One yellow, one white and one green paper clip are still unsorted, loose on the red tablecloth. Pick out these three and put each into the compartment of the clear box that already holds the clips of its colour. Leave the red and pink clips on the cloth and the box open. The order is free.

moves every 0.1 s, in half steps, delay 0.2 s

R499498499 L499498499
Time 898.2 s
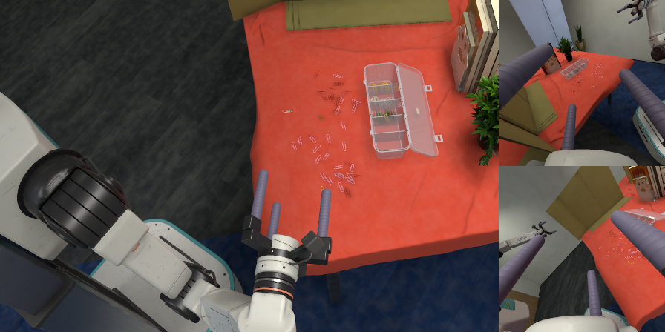C559 R480692349516507598599493485116e415760323 L419690504575515435435499424116e299635494

hold
R500498497
R503498497501502499500
R507498499501504499500
R511496497501506499500
R516496496503508497500
R518496496503510497500
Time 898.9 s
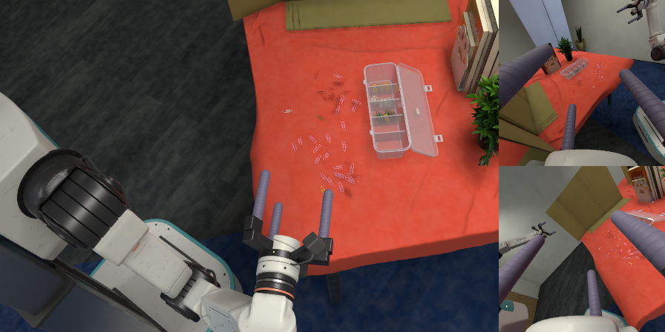C559 R481692349517506598598493483116e416760323 L419690504575515435435499424116e299635494

R521494496503512497500e510500527
R525494494503514494500e514500531
R527494493503514494500e513500533
R531492492504516496500
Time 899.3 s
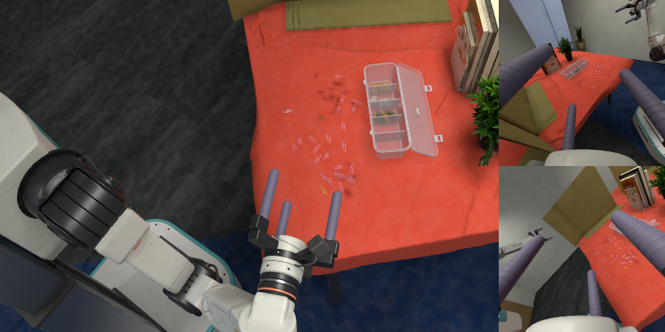C559 R485691348524504597597491476116e417760327 L419690504575515435435499424116e300635494

R534492489504518496500
R535492487504518496500e514496537
R537492486506520497500e517494545
R541494485506522497500e515494547
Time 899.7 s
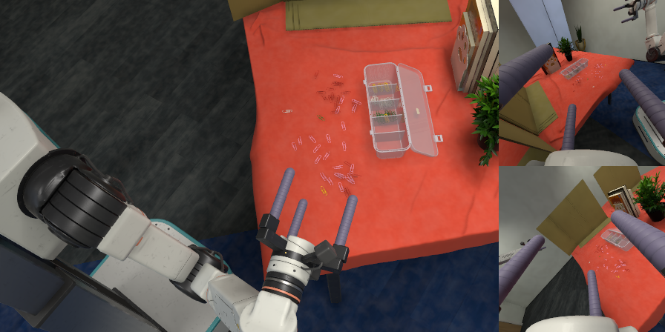C559 R493690347536500593593488464116e420760334 L419690504575515435435499424116e299635494

R541494482506522497500e517494545
R541492479507524496500e517492548
R543494478506524497500e517488551
R544494476507524499500e518484552
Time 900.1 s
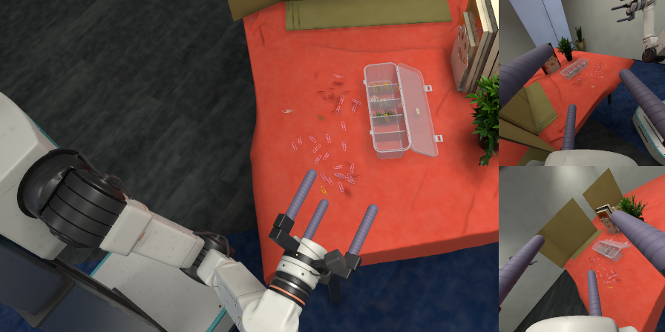C559 R502689344550495587586488450116e424759343 L419690504575515435435499424116e299635494

R544496473507526499500e518482555
R543498472506528500500e518482555
R543498472507528501500e520478557
R541500470508526503500e518474558
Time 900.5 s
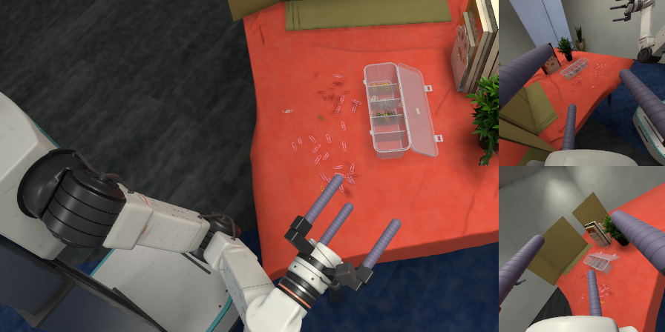C559 R512688338565490575575490434116e428755354 L419690504575515435435499424116e299635494

R540504469508526503500e518470558
R538506468507526504500e518468558
R537508469506526506500e518466558
R534510469507526507500e517462559
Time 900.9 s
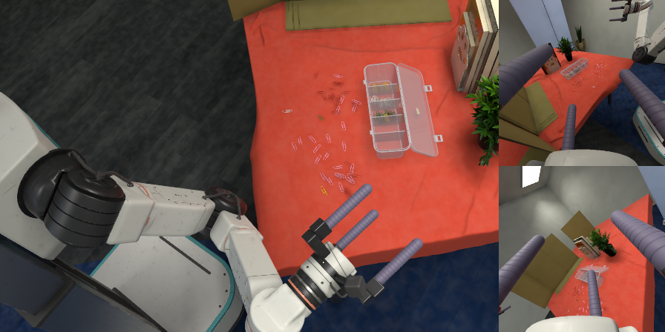C559 R522689332579487560560495420116e433750366 L419690504575515435435499424116e299635494

R531512472507526507500e515460561
R530514473506524509500e517456559
R527518476507524510500e513452558
R524520476507522513500e511452557
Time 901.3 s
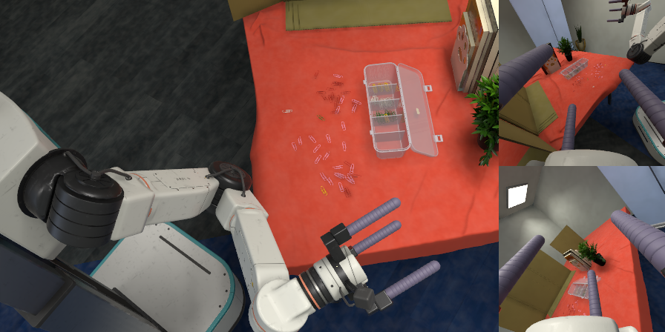C559 R530691326589488543544502410116e437742378 L419690504575515435435499424116e299635494

R521522479507522513500e511450554
R520522483506520511500e510446552
R518522487504518513500e507444550
R516524490504518516500e507442547
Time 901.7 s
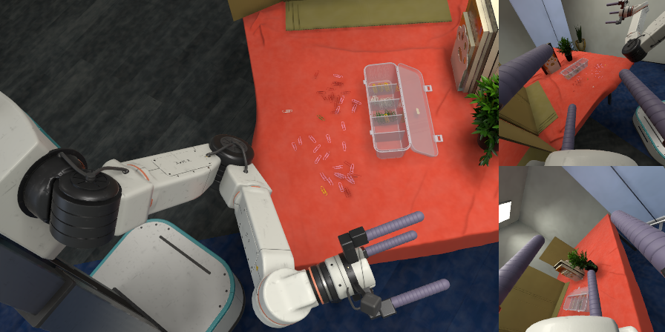C559 R535695321595493529530509405116e441732389 L419690504575515435435499424116e299635494

R513526493504516516500e505442545
R510524496504514516500e506440542
R507524499504512516500e503440540
R506522503503512514500e500440537
